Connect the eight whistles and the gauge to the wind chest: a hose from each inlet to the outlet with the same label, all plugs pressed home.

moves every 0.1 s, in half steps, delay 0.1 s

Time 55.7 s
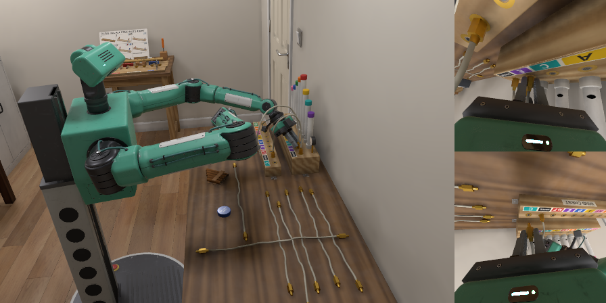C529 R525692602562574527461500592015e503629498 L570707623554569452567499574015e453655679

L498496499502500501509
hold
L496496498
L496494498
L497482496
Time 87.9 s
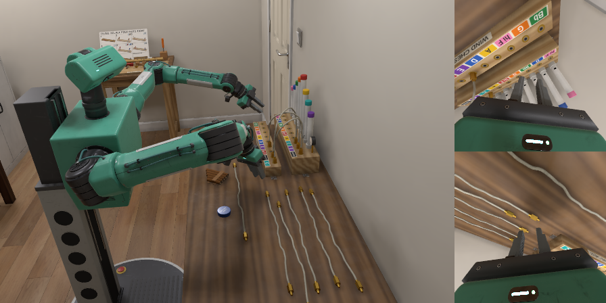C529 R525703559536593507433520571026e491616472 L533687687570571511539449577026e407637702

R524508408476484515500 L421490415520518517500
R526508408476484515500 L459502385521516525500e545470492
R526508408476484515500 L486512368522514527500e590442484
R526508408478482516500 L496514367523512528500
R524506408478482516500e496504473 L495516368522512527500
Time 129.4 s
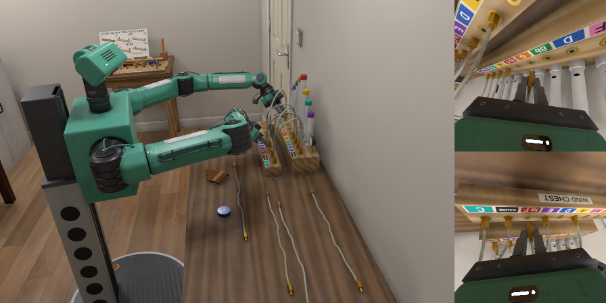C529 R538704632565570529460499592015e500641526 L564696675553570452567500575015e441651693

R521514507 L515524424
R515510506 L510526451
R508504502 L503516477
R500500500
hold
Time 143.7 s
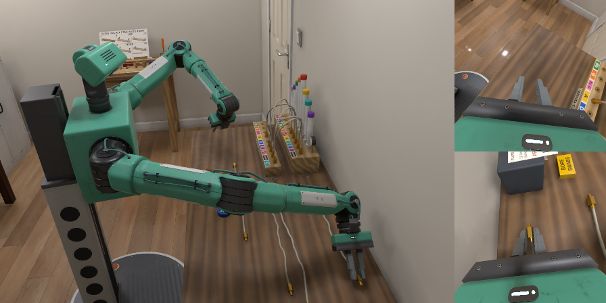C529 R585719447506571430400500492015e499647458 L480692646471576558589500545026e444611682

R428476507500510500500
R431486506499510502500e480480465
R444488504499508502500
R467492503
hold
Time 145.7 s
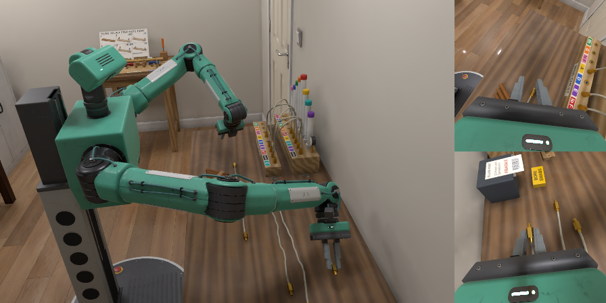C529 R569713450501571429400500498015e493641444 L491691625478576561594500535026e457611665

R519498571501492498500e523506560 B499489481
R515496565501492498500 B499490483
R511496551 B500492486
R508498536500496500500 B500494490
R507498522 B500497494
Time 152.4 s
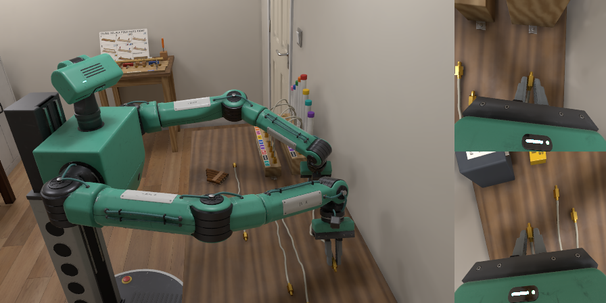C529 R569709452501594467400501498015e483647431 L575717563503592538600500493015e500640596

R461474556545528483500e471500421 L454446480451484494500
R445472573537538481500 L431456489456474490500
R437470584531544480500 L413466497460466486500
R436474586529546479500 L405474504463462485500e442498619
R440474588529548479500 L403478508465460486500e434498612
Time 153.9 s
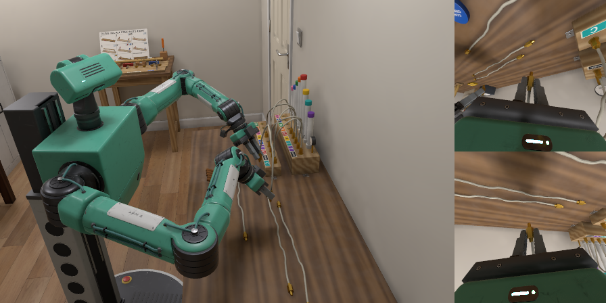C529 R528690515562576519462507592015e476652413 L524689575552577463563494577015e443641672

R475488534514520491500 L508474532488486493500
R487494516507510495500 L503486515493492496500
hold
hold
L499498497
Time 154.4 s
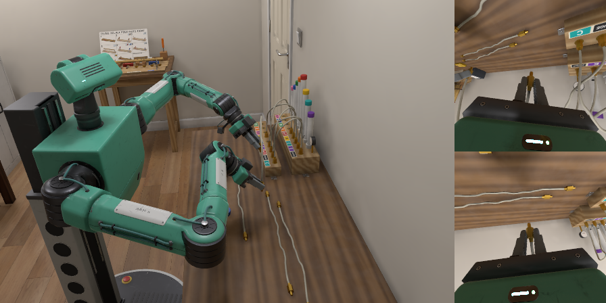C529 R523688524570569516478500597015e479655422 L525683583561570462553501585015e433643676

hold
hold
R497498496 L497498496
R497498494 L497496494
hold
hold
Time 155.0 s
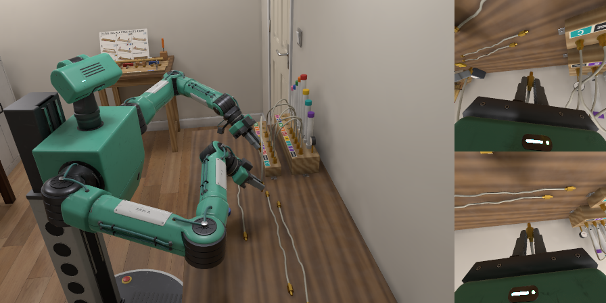C529 R523688523570569516477500597015e479655421 L525683582561570462553500585015e434642675

L498498499
hold
B500503501
B499513503
B497528506
B495542510
R497498510 B493553513
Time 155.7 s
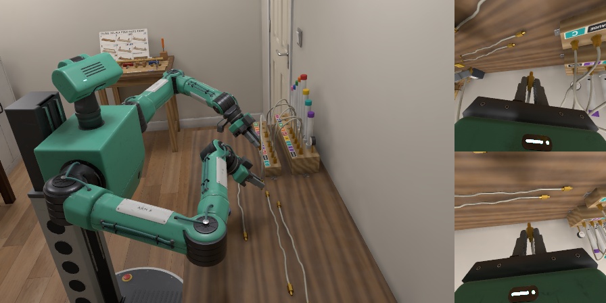C529 R523688528570569518476499597015e480655427 L525683587561570463552500585015e433642681

B492560514
B492562514
B493559514
B494554513
B495545511
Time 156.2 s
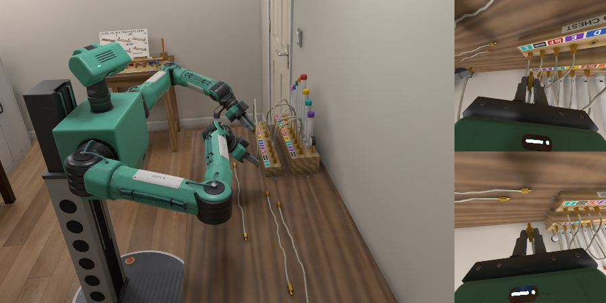C529 R522688567569569520472500596015e484655462 L521683626563570465548501588015e424642714

B496533508
B498518505
B499510503
B499513504
B499527506
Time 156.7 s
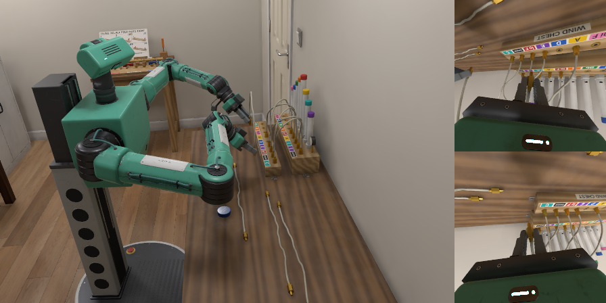C529 R521688586569569522469500595015e486655480 L518683645564570467546500589015e420642730

B499543509
B498554512
B498560514
B498563515
B498561514
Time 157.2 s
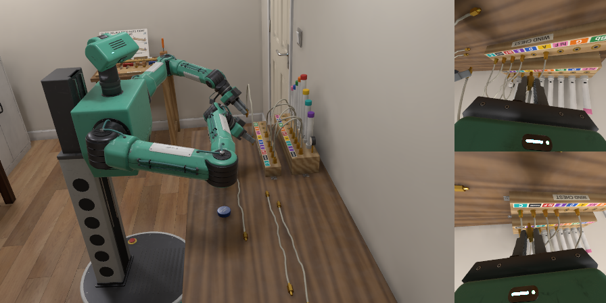C529 R520688613568569525466500594015e489655507 L516683672565570469542501591015e414642754

B497556513
B498546511
B499534508
B500518505
hold
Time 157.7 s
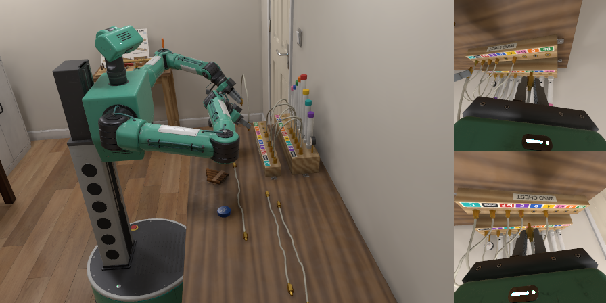C529 R518688646567569527462500593015e491655538 L511683705566570472539501592015e406642782

hold
hold
hold
L497500505500500500500
hold
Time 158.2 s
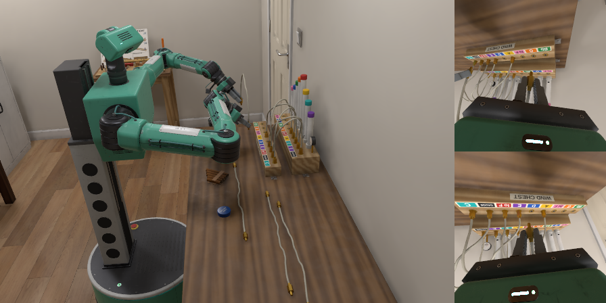C529 R518688647567569528462500592015e492655539 L511683706566570472538500592015e405642783

hold
hold
hold
L498498499
L502498496
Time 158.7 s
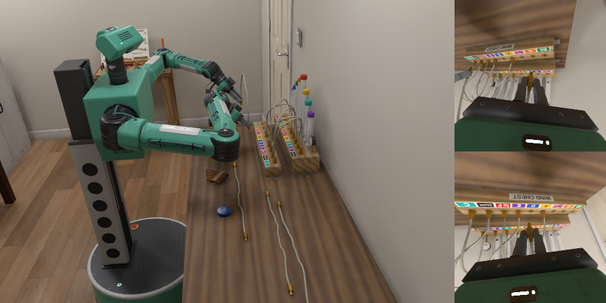C529 R518688647567569528462500592015e492655540 L511683706566570473538500592015e405642783

R500500500 L524502490500506500500
R504502502 L553508481500512500500
R508504502 L585516472500516500500
R510504503 L605518468500520500500
R509504505 L616518464501522498500e609490461
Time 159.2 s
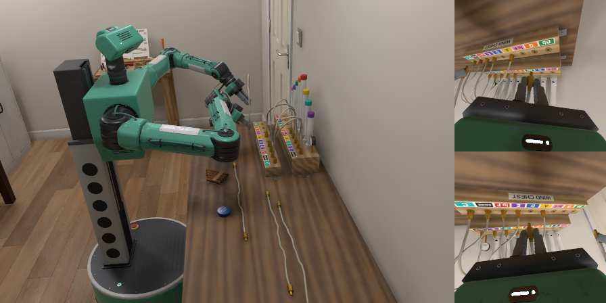C529 R520689648567569528462500592015e492656540 L524686702563570467547500588015e416642781

R508504506 L618518465501524498500
R508504506 L619518463501524498500
R511506506 L616520460500522500500
R509506505 L607522443499518497500
R507504504 L591524426499514497500e597522427
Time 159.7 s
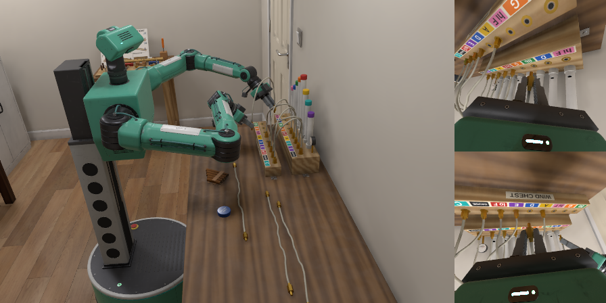C529 R523690650567569528462500592015e492657542 L555692693554571454564501577015e443642768

R505502503 L565524412e586512428
R505502503 L543524410e572506432
R504502502 L522528428
R503500504 L511528454500500500500
L502516479
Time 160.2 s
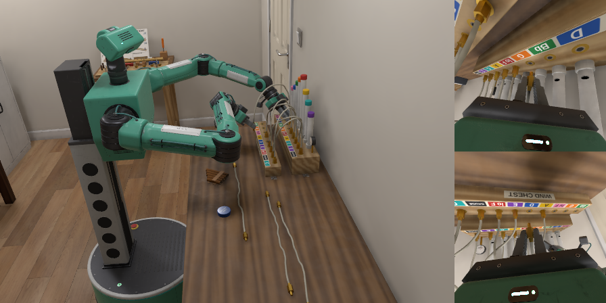C529 R525692651567569528462500592015e492657543 L569700674553570452567500574015e463645752

L499504493
hold
hold
hold
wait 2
L492496502499500497500
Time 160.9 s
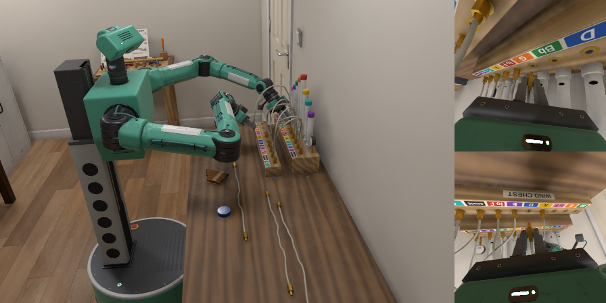C529 R525692652567569528462500592015e492657543 L569701672552570451568500574015e464646750

L487496507496500495500
L489500508
L495504502
L499506497
L499508497
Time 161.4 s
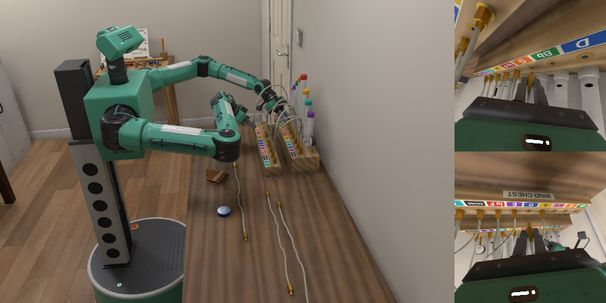C529 R525692652567569528462500592015e492657543 L567702673554568450568501574015e462648753

L497508496
L496508498
L496506498
L498504499
L499508497502500501500
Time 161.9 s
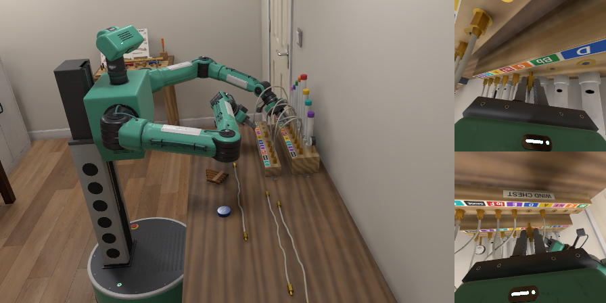C529 R525692652567569528462500592015e492657543 L567705673554568450568501574015e462649752

L499510497
L496510498
L498510499502500501500
hold
hold
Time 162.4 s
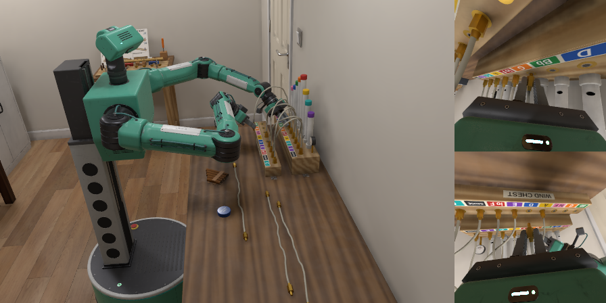C529 R525692652567569528462500592015e492657543 L567706673554568450568500573015e462650752

R499498497 L498518499503500504500
L498528499504500505500
L498534499
L498540499
hold
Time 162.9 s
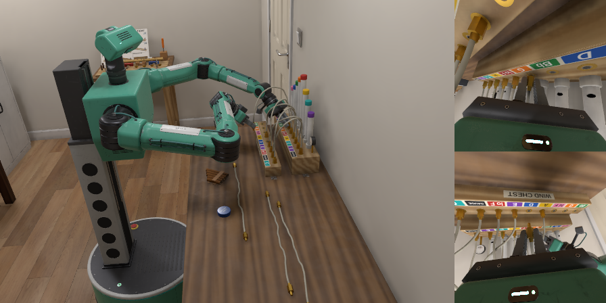C529 R524691651567569528462500592015e492657543 L567707673554568450568500573015e463650752

L497534501
hold
hold
hold
L498518499503500504500e506498494
L498508499500500500500
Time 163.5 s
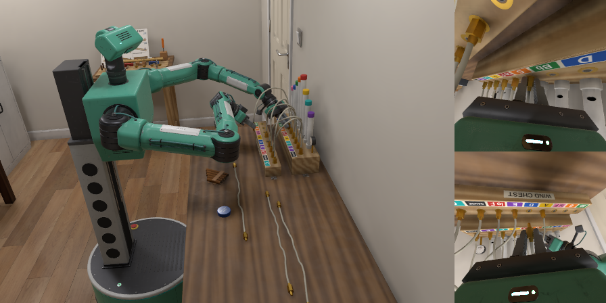C529 R524692651567569528462500592015e492658543 L567708673554568450568500573015e463651752

L498504499
L498500499500500500511
hold
hold
hold
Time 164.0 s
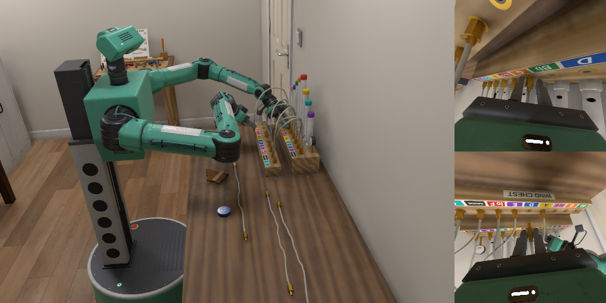C529 R525692651567569528462500592015e492658543 L568708673554567450568500573026e462651752

L494492499502498501500
L485476512505498503500
L474460527509494505500
L479462548515480501500
L490476562522464498500
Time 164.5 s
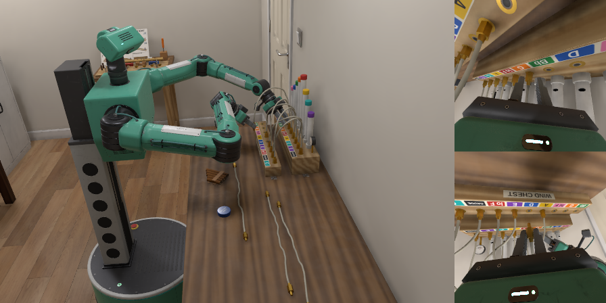C529 R525692651567569528462500592015e492658543 L565703677554571455565499576026e460647754

L498486572526454493500
L502488578527450492500
L502488582528450490500e501484498
L497486587530454491500e501486498
L482476594532476495500e480482517
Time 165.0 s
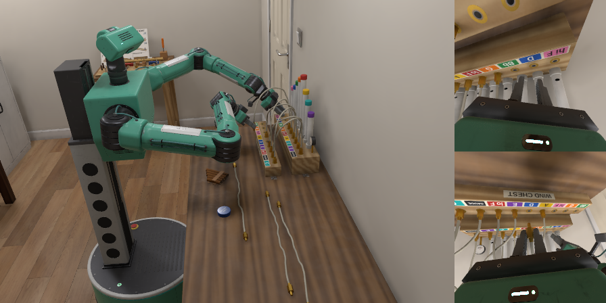C529 R525692651567569528462500592015e492657543 L564700697569572497530475592026e457638757

L458468600534500500500e453478538
L424464584529514502500e424478557
L393466557521518502500e407486564
L378468537517518502500e399496562
R499498502 L378468533514518503500e392504558
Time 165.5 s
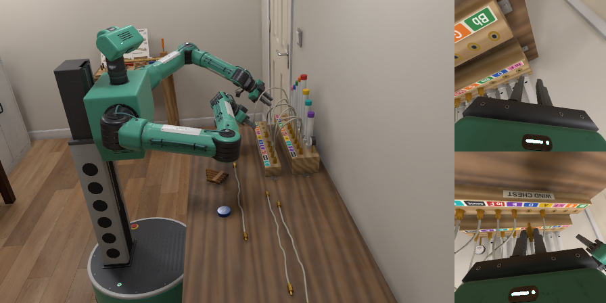C529 R525692652567569528462500592015e492657543 L547692718570570512532454583026e442633768

R502504526 L379470531514518503500e389512552
R505510555 L387472530512518504500e389516543
R508516588 L409478526510514503500
R512520610e504508608 L436484518508510502500
R512520622e497506621 L468490505
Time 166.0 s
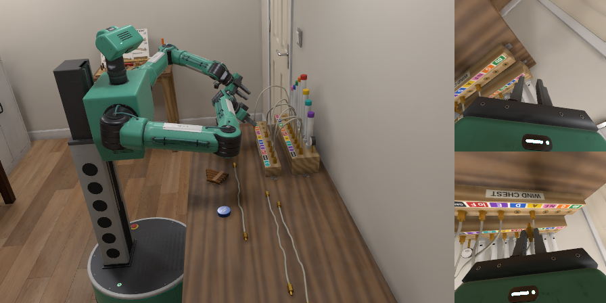C529 R526694665566569527462500592015e493659554 L520685726570570510544446572026e413636781

R514520618e489510619
R517524600e484514603 L497498496
R525526577e483514579
R535528553e484516560
R541530533e487516538
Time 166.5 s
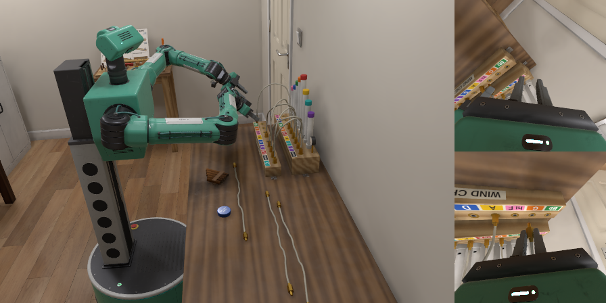C529 R532701691567569527462500592015e490661581 L517684727570571510545445571026e409637782

R542530520e489516530
R535526512e491514522
R520514506e493510512
R506502501502500501500e497504505
hold
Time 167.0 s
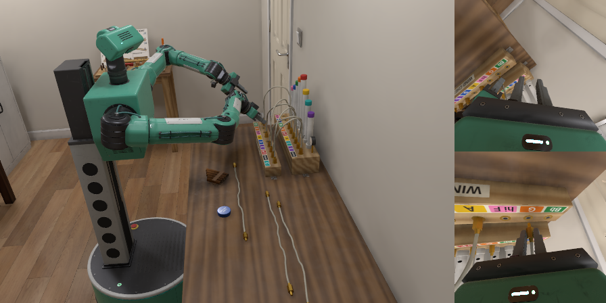C529 R540708696567569528461500592015e488664588 L517684727570571510545446571026e409637782

hold
hold
hold
R496506498
R495512497
R495514497
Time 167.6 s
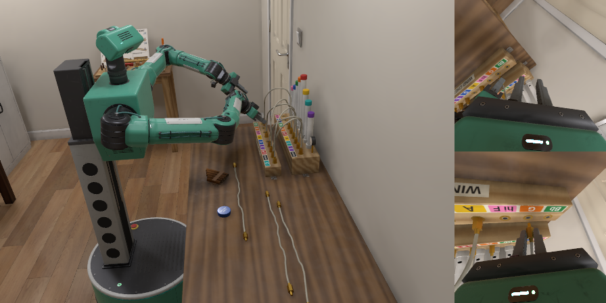C529 R540708696566569528462499592015e488665588 L517684727570571510545446571026e409637782

R497510496
R497508496
R498506499
R498508499499498502500
R496512498
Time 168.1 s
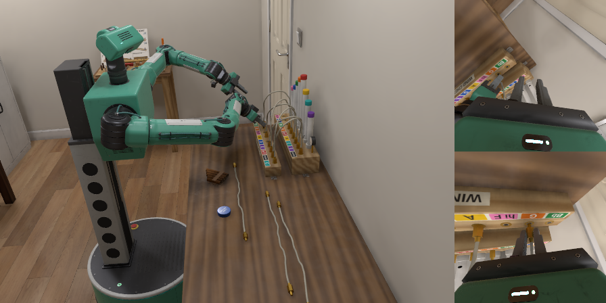C529 R540711696566569528462499592015e487666588 L517684726570571510545446571026e409637782

R496512498499500502500
hold
hold
R499518497498500504500
R499528497497500505500
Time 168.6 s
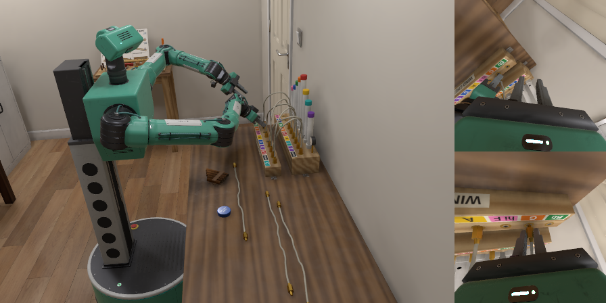C529 R540712696566569528461500592015e487667589 L517684726570571510545446571026e409637782

R497534496 L499498497
R499538497496500507500
R499538497
hold
hold
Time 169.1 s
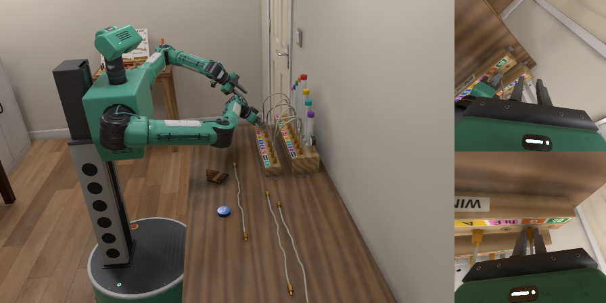C529 R540714696566570528461500592015e487668589 L517684726570570510545445571026e410637782

hold
R499516497499500502500
R499506497500500500500e500498500
R501502498500500500500e501494503
R501498498500500500510
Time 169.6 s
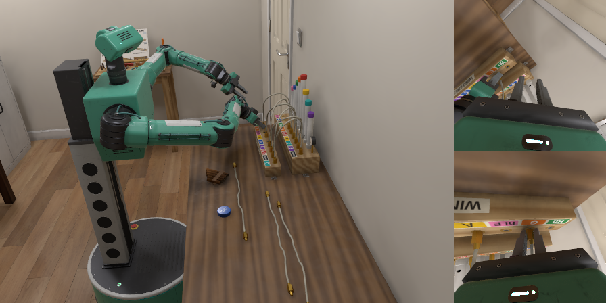C529 R540714696567569528461500592015e487668589 L517684726570571510545446571026e410637782

R501498498500500500509
hold
hold
R496492498
R501478498
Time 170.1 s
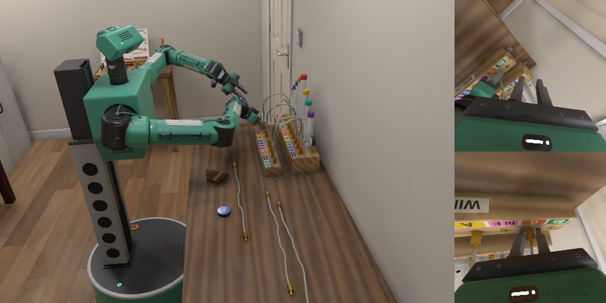C529 R540714696566569528461500592024e487668589 L517684726570571510545446571026e409637782

R503464499
R504466500
R504478502
R504488500
R501494498500500500483
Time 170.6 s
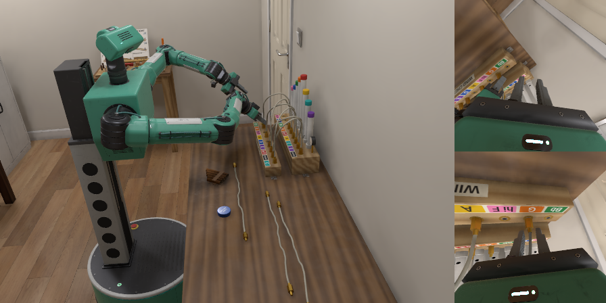C529 R541708696566569528461500592024e488665589 L517684726570571510545446571026e409637782

hold
hold
R498498499
R498500499
R498504499
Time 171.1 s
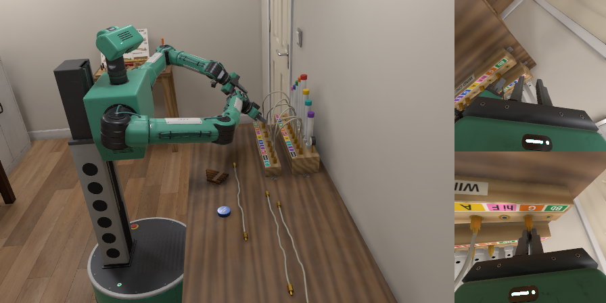C529 R541708696566570528461500592008e488665589 L517684726570571510545446571026e409637782

R498510499
R498520499499500502500
R496528498498500504500
R496536498499500506500
R497540496
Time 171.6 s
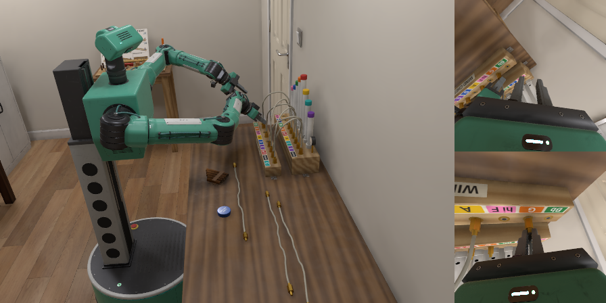C529 R541709696567569528461500592008e487665589 L517684726570571510545445571026e409637782

R499546497496500507500
R499550497e493514512
hold
R497548496
hold
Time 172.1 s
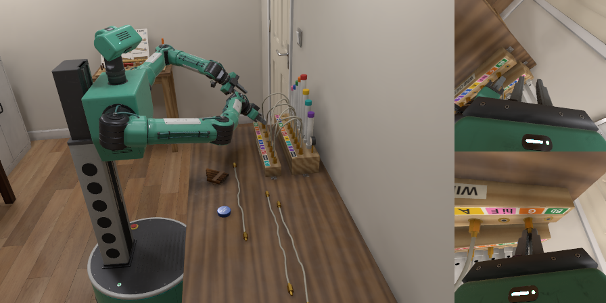C529 R541709697567568528461500592008e487666590 L517684726570570510545445571026e410637782

hold
R497530496498500508500
R499514497498500504500
R499506497
R499502497498500504518
R497500496
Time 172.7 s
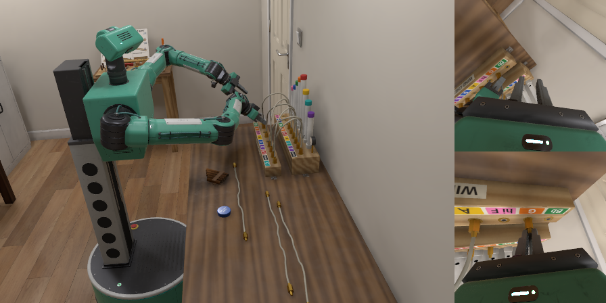C529 R541709697567568528461500592008e487666589 L518685726570571510545446571026e410638782

hold
hold
R493492496
R475472487 L497500489503502504500
R452450475e513476471 L495502479504502505500
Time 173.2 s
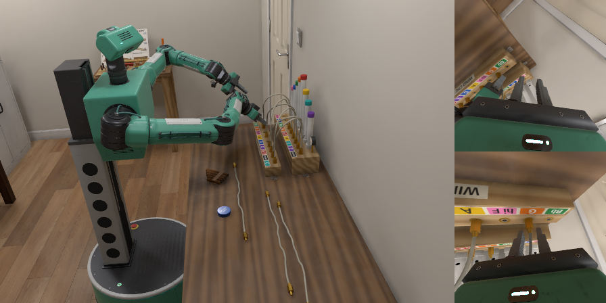C529 R541709696566569528461500592026e487665589 L517684726570571510545446571026e409637782

R439438452496498503500e519466451 L494502469507504508500
R435440430490494506500e520464436 L492504464508504511500
R447458399482486513500e521464414 L494504456511506513500
R458476374473480517500 L493506449512506515500
R472492356468478522500 L491506443514506516500
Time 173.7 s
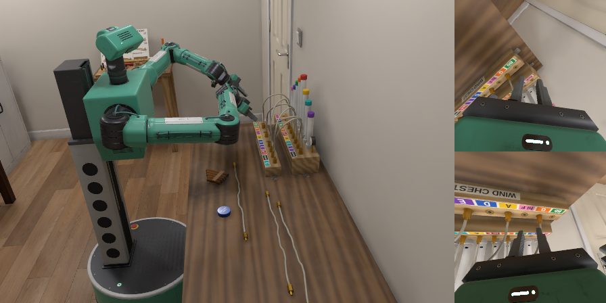C529 R527696679560575526455506589026e492657574 L516686718564576512553445565026e418634779

R476500349465476522500e505472385 L489508440515508519500e572466466
R479504347465474522500e497470385 L489508435515508519500e575460461
R480504349465474522500 L489506435515508519500
R480502349465476524500 L488508433517508520500
R481502352465476522500 L489508431518510521500
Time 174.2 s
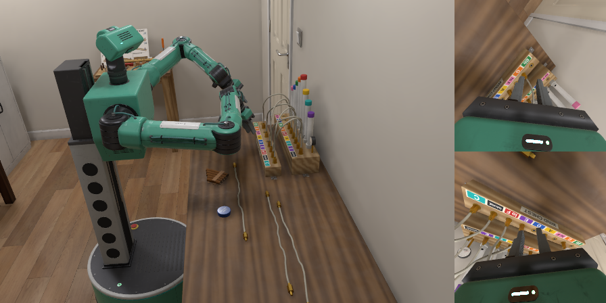C529 R521696641540591512434520573026e493650544 L514688702551584519566448554026e436625770

R482502355465476522500e476476408 L488508428518510521500
R482502355466476521500e473474413 L488506428517510523500
R482500359466478521500 L487508427517510523500
R483500362469478520500 L487508427517508523500
R484500365469478520500 L487508425517510523500
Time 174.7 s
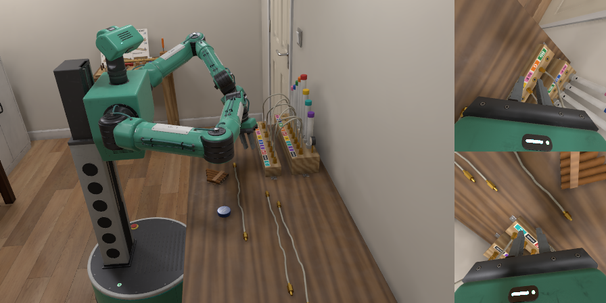C529 R517697604522597490417524551026e486644521 L511690683536589529580455539026e456618753

R484498367469480520500e466480437 L488508424517510523500e566484406
R484498372469480520500e463478437 L487508423519510524500
R485496374470480518500e461478441 L488506421519510524500
R486498377472480519500e463466451 L486506420519512524500
R487496380472480519500e463460455 L486506420521512525500
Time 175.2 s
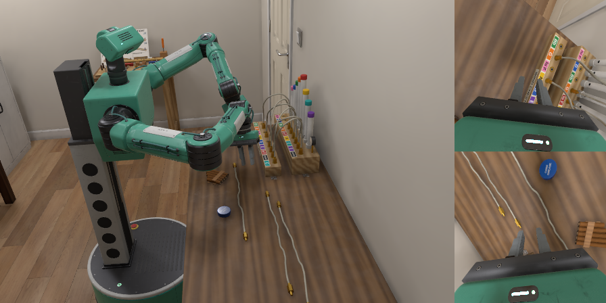C529 R513697571510594468406520529026e476639503 L509693663520589541591468525026e473614729

R488494383473480517500e461450459 L487506418521510525500
R486498386474482515500e460460461 L487510418520510526500
R487496391474482515500e462458469 L488506421518510525500e523498379
R487494396474482515500e466470471 L488506424519512524500e514488376
R490492404476484515500e468484471 L489504431518510521500e504482382
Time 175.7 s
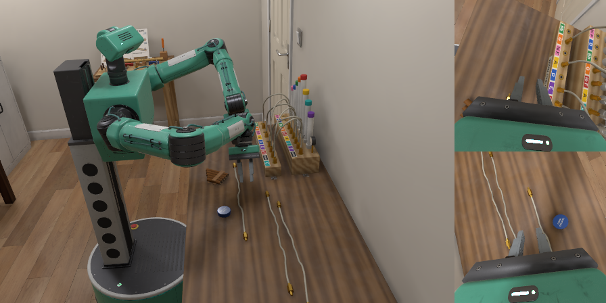C529 R511696541503585448401509509026e465628491 L506695642504583556599487511026e483615699

R490494413479486514500e469498472 L490504442515508519500e501494401
R493496433484490509500e477502479 L493500458510506515500e500506432
R496496452487492507500e483502484 L494500472506504510500e501514455
R498496478 L495500488503502504500
R497496494497498501500
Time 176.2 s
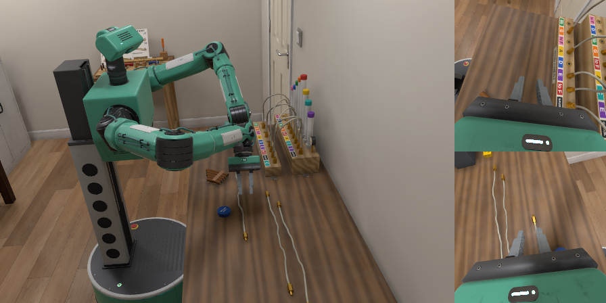C529 R509696522501577436400500498026e458626485 L504696629497576564600500505026e484614677

R497496501 L499498502
hold
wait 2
R498498504 L498500504
R499498506 L497500505
hold
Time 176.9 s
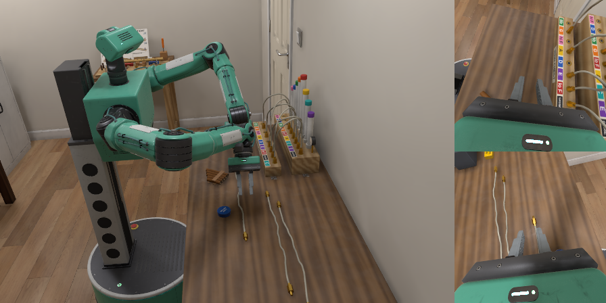C529 R509696522502577436400500497026e457626484 L504696629497576564600500504026e484614676

L497498505
L498498504
hold
B500498500
B500491500
